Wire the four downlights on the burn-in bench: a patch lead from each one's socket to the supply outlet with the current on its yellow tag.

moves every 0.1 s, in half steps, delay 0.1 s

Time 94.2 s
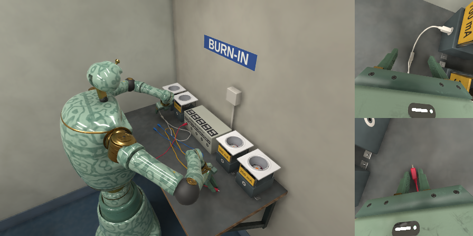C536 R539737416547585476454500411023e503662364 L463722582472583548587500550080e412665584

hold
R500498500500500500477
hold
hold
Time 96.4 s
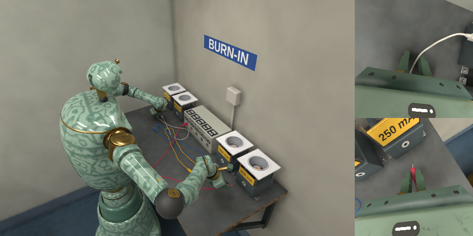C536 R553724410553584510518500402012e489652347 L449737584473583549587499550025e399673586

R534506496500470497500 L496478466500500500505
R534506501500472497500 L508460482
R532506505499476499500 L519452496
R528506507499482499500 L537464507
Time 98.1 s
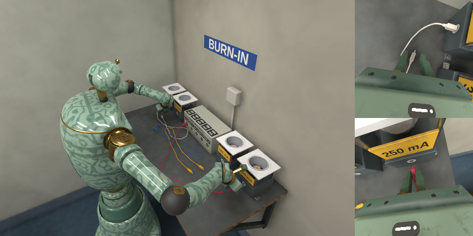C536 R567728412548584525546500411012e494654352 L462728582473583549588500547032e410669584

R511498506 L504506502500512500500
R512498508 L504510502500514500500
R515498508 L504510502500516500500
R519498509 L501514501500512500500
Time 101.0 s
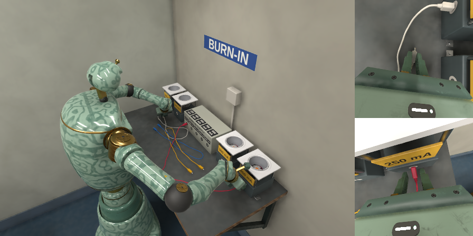C536 R569727414547585524545500411032e496655354 L466732579486583554596500526012e409675582

R466470502500524500500 L545466422501536501500
R463470504500528503500 L551474414501538501500
R466476507500532503500 L553476413500538500500e559488472
R471482510500534503500e511494509 L554478414500538500500e556490469
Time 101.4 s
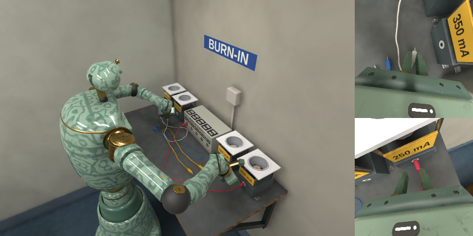C536 R562721415551585513525500403032e494653352 L477724560502583556600500497012e422671577

R473488512501536501500e515492513 L551480414500538500500
R474490513501536501500e518498519 L553484413500540500500
R475492515500536503500 L553486413499540499500
R477494513500536503500 L553488413499540499500
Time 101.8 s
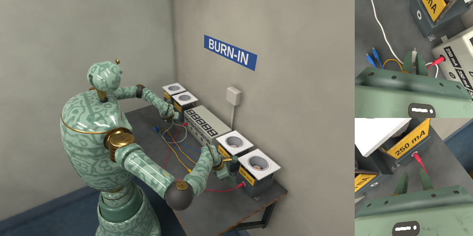C536 R557718418552585500500500400032e497652355 L488720541517582554595500469012e433672568

R477496513501534501500 L550494413500538500500
R475496515501534501500 L551498411500538500500
R477498513500536503500 L553500410499540499500
R476500512500536503500 L554504403497540497500
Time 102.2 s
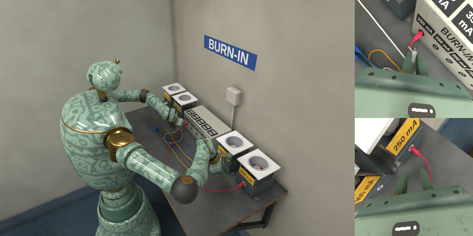C536 R552717421550586489478501403032e501653360 L498720526529582549585502447012e439675560

R477500511501536501500 L554506403497540497500
R476502512501536501500 L554508406499540499500e523524443
R475502515500534503500 L553510413500540497500e519524444
R474500516500534503500 L555512427500538497500e516512452
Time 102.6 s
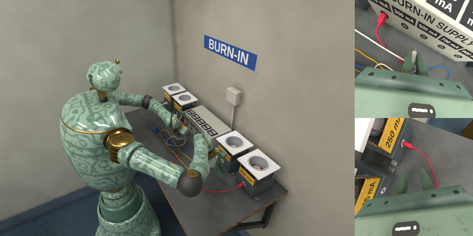C536 R547718423545586477453501412032e506654367 L509722506542582538566501425012e445680548

R475500515501534501500 L556512445499532499500e515498467
R475502515501532501500 L548512475499524499500
R475500515501530501500 L538512497499516499500
R477498513500524500500 L525508509499508499500
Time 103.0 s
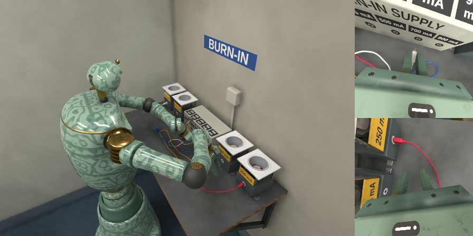C536 R542718427537587466432501427032e511653376 L521725497550582527548500412012e449680540

R480500511499518501500 L514504509
R486500508499512501500 L505502506
R491500505500508500500
R494500503
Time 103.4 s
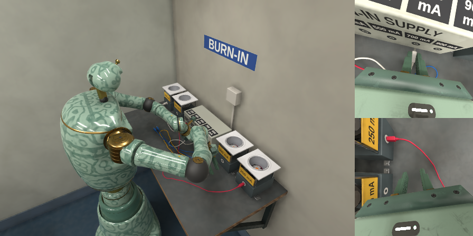C536 R539718429533586462425500434032e512652380 L523726498551582526546500411012e449680540

hold
hold
L500498500
hold
L503498503500502500500
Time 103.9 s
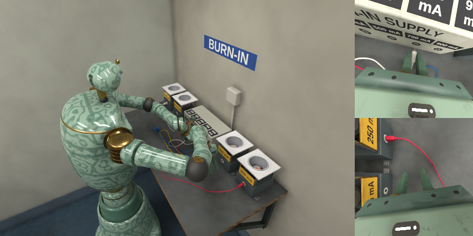C536 R539718429533586462425500434032e512652380 L523726498551582527547500412012e449680540

L504498504
L506498503500502500500
L504498502
L506498503
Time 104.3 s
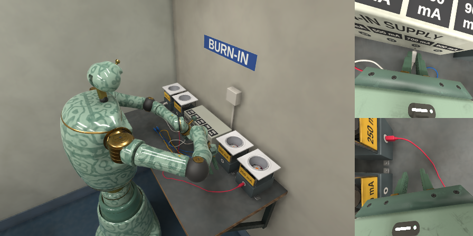C536 R539718429533586462425500434032e512652380 L524726498551582526545500411012e449679540

L508498506
L512498508
L517498509
L518498511
